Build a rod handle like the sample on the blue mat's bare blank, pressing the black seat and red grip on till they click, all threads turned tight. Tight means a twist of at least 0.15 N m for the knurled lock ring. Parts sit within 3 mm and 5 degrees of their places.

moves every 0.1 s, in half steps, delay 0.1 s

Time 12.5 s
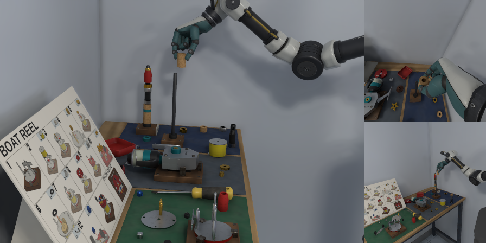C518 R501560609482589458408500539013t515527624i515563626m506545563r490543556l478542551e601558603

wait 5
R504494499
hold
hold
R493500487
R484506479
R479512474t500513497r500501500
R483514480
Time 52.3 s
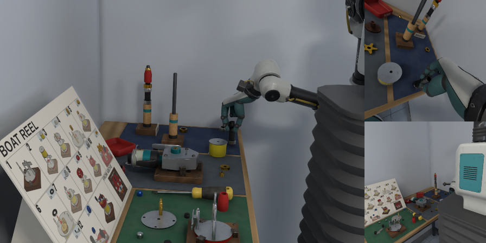C518 R544616605500600500427500568009t515533624i523557625m506558626r490540562l479539556e640588591

R434472525500496500500r500500497l500500498
R432470490500496500500
R436464458502494500500
R448460441502486501500r500501498l500501499
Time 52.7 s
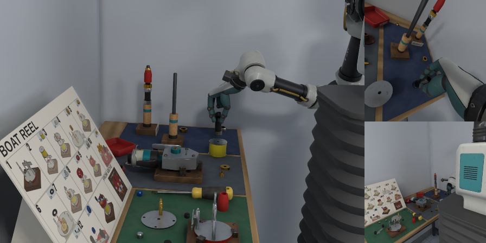C518 R532611611501600500425501566009t515533624i524556625m506558625r490540558l479540553e627587597

R466458445500474502500
R483462463500464500500
R494466483500462500500r499501499l500501499
R497468497500460500500
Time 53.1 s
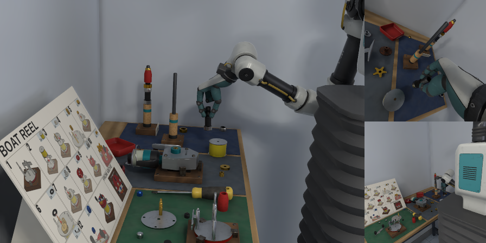C518 R524604601500600500415500553009t515533624i524556625m506558625r490541557l479541552e616591587

R499466502500460500500
R495462505500460500500
R491454506498462500500
R482442509498462500500
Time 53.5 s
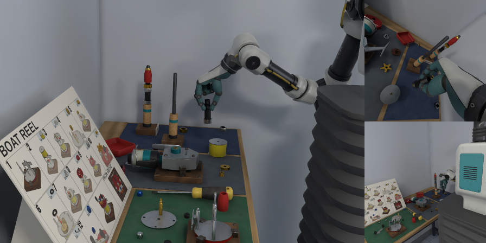C518 R523598601500600501404500528009t515533624i524556625m506558625r490542556l478541551e618585602

R474432511500464500500
R462422514500468500500
R453414512500474500500
R445408510498482500500
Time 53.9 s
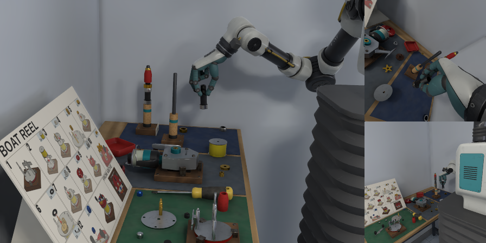C518 R518585604500600501400500504009t515533624i524556625m506558625r490542556l478541551e613570622

R440404509498486500500
R440406509500488500500
R442410508500490500500
R452426506500492502500
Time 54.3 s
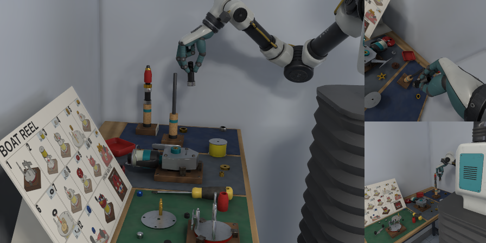C518 R507567607500600500400500493009t515533624i524556625m506558625r490542556l478541551e595565621

R466444502
R484468500
R496484499
hold
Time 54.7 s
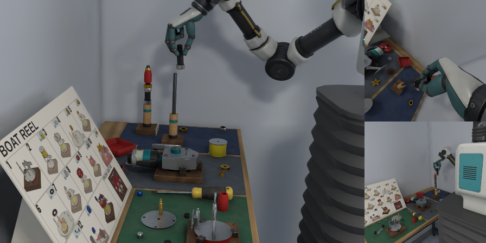C518 R499556607500600500401500489009t515533624i524556625m506558625r490542556l478541551e582562615

R501496498
R501496498
Rt501515495m500490495r500501499
hold
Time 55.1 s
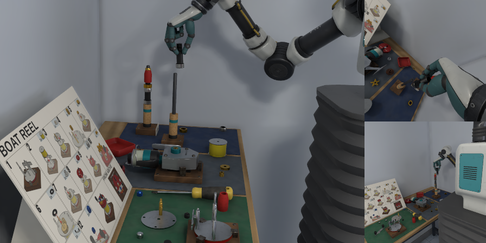C518 R499556608500600500401500489009t515533624i524556625m506558625r490542556l478541551e581562614

R503496497
R506496499
hold
hold
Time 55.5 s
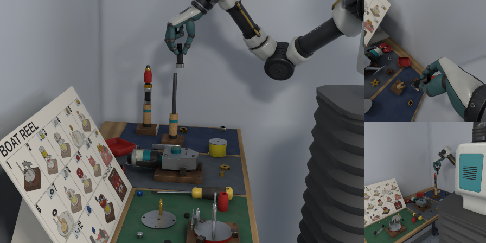C518 R499556608500600500401500489009t515533624i524556625m506558626r490543556l478541551e582562615

hold
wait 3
R493498487500498498500
R484504477
R481508472
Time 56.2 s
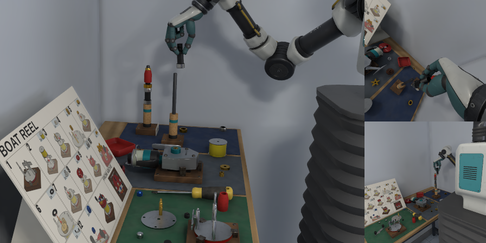C518 R499556607500600500401500489009t515533624i524556625m506558626r490543556l478541551e581562614

R484512477
R493514487
R499516496
R508522498
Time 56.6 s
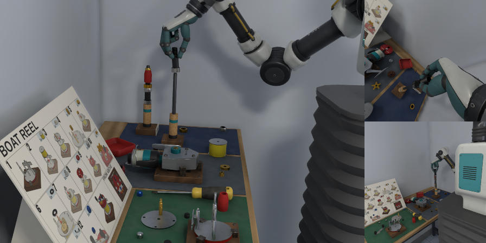C518 R496559603501600500401501488009t515533624i524556625m506558626r490543556l478541551e577565606

R511532495
R509546494
R507556494
R507568496
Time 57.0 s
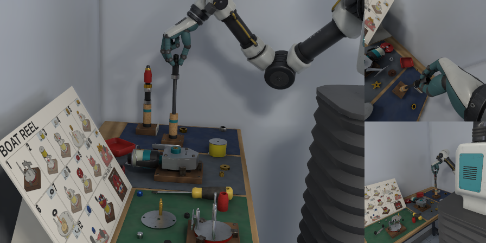C518 R497565603500600500401500488010t514532624i524556625m506558625r490543556l478541551e581568607

R507574496500500500500
R507576496
R505574497
R505568497
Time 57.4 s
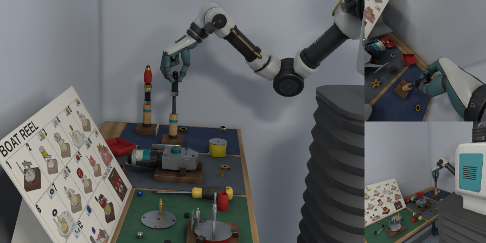C518 R497579603500600500401500488010t513533624i523556625m506559626r490543556l478541551e588574606

R505556497t504515496m500487494
R505540497
R505524497m499488495
R505510495
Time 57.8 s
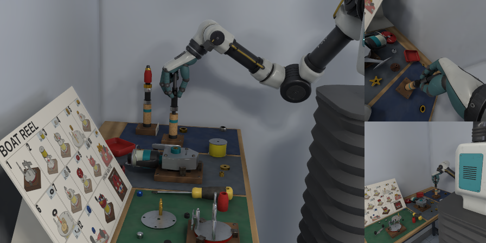C518 R497591603500600500401500488010t513533624i524556625m507559626r490543556l478541551e593577603

R505504495t505515495m498487494
R505500497
hold
hold
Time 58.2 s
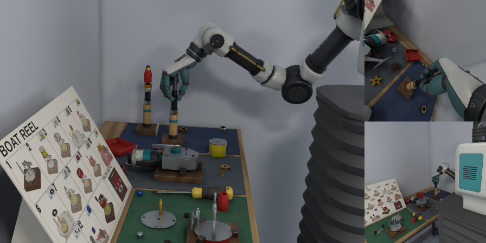C518 R497593603500600500401500488009t515533624i524556625m505559626r490543556l478541551e593578603

R503496497t501507498i499496498m501494497
R503494497t499500500i500499500m500501500
Rt499498500i500502500m500502500
Rt500496500i500504500m499504500
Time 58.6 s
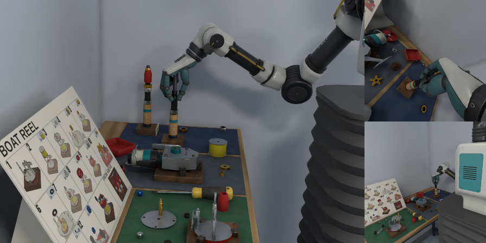C518 R497593603500600500401500488011t515533624i524557626m505559626r490543556l478541551e593578603

Rt501494500i500508500m500506500r500499502l500499502
Rt501505500i500497500m502499499r500498510l501498509
Rt500505500m502499499r500498510l501498508
Rt500505500i500493499m501499499
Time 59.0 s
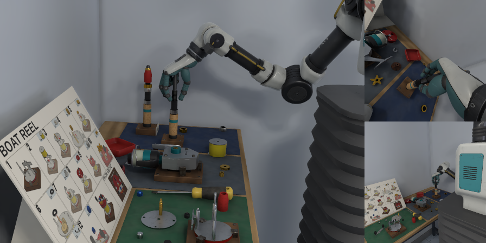C518 R497592603500600500401500488019t515529624i524562626m505564626r490541559l478540554e593578603

Rt500499500i500493499m500501500
Rt501508498i499495499m500496499r500500499l500500499
Rt502515495i498494497m499493497r500500497l500500497
Rt501511496m500495498l501500497
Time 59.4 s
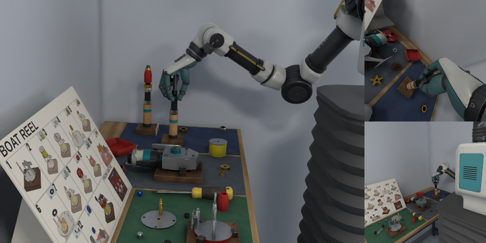C518 R497592603500600500401500488011t515533624i525555626m506562625r490540566l479539559e593578603

Rt501512496i498494497m500494498r500500497l501501497
Rt501514495i498493497m500493497r500500497
R502502500t501515495i498492497m499492497l500500498
R502506500r500500497l500500498
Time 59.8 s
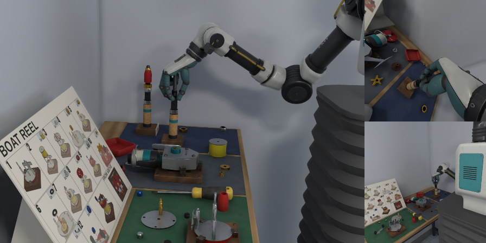C518 R497592603500600500401500488009t515535624i524555625m506561625r490540562l479540556e593578603

R502512500t501518494i498491497m500491497l500501498
R502518500t501520492m500490496r500501497l500501498
R502526500t501523491i498490496m500489495l500501498
R502532500r500501498l500501498
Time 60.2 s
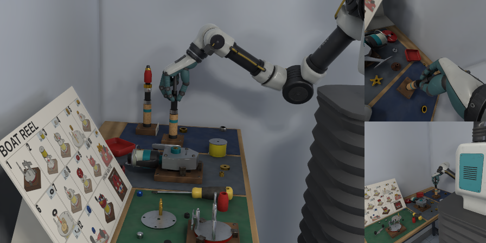C518 R497593603499600500401499488008t515535624i523554625m506561624r490540558l478541553e593578603

R502536500t502523491r500501499
R502540501
R502542501r500501499
R502542501
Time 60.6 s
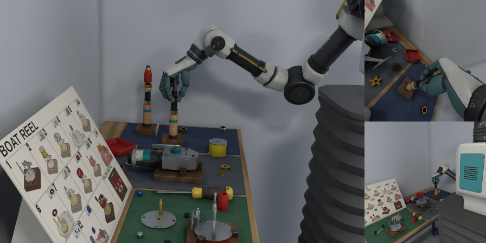C518 R497594603498600500401498488007t516535624i523553624m506560624r490542557l478542551e594579602

hold
R502540501
R502528501
R502516501
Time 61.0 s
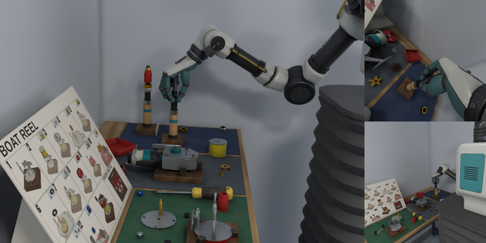C518 R497594603498600500401498488007t516535624i523552624m506560623r490542556l478542551e593578602

R502504501
R502496501
R502492500
R502490500
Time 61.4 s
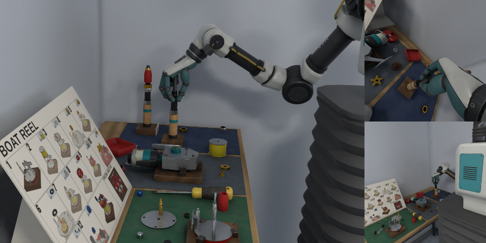C518 R497593603500600500401500488007t516535624i523553624m506561624r490542556l478542551e593578603

hold
hold
R500488500t501518493i498492497m499490496r499501500
R500484500t501515494i498494497m499491496
R500482500t500513496m500492497
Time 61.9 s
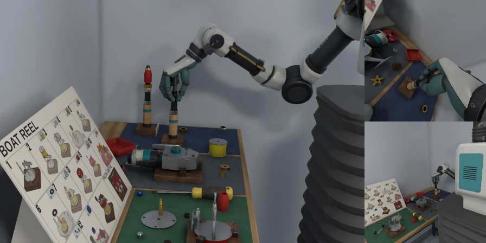C518 R497593603501600500401501488007t516536624i524554625m506561625r490543556l478542551e593578603

R500480500t500512496i499494498
R500478500t500511496i499494498m500493497
R500476500t500510497
R500478500i498495498m500494497
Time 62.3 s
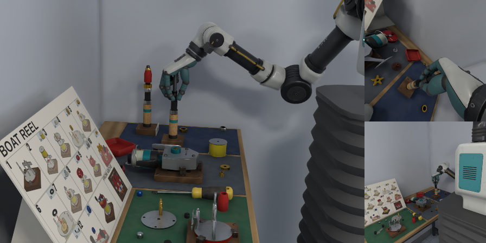C518 R497592603501600499401501488007t516535624i524554625m506561625r490543556l478542551e593578603

Ri498494498m500492497
hold
Ri499494498
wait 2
R500488500t500505498i499497499m500496498
R500490500t499500500i499500500m500499500
Rt500498500i500502500m500502500
Rt500496500i500504500m500504500
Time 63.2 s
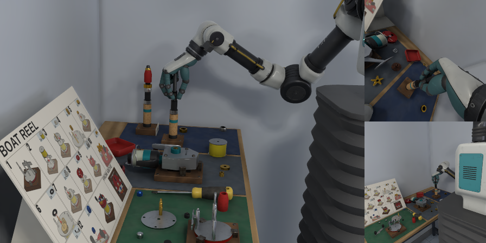C518 R497591603501600500401501488009t516534624i524554625m506561626r490543556l478542551e592577603

Ri500504500m500504500
Rm500501500
hold
R503492497500502500500t499490500i500514500m500508500r500498503l500499503
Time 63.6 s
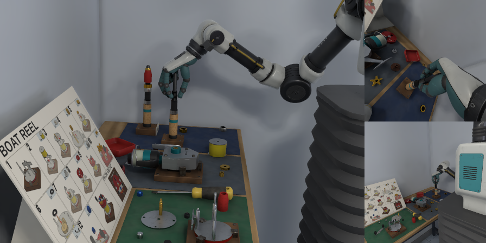C518 R497590603500600500401500488017t516530624i524559625m506565626r490543556l478542551e592577603

R503478497500506500500r501497504
R501458498500512500500r500498506l501498506
R501436498500520500500l501499503
R501430496500522500500l500500503
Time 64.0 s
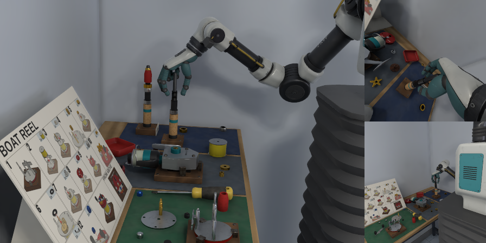C518 R497587603500600500400500492036t515521624i524572625m506573626r490540561l478540555e591577603

R500434494502520500500r500500502l500500502
R499452486502512500500
R497470472r500500502
R495494448502500500500r500500502l501500501
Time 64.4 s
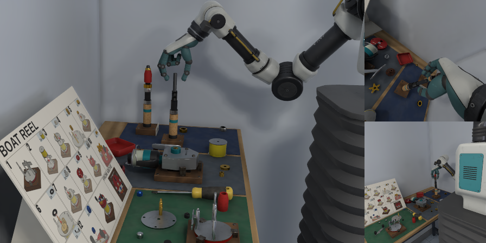C518 R497575602500600500400500505038t515520624i524573625m506573626r490540564l478540558e584575599

R493516423504498499500
R500534411504494501500
R514544414506490500500
R535548435506484500500
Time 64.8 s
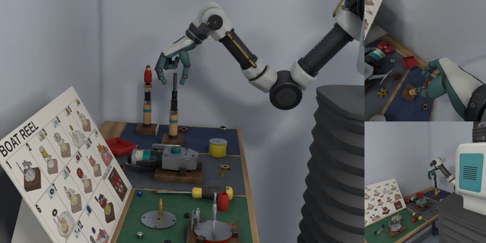C518 R496577590500600502400500504038t515520624i524573625m506573626r490540566l479540559e580579582

R558548467506480500500
R575548504506478500500
R582546533506478500500
R579546542506482500500
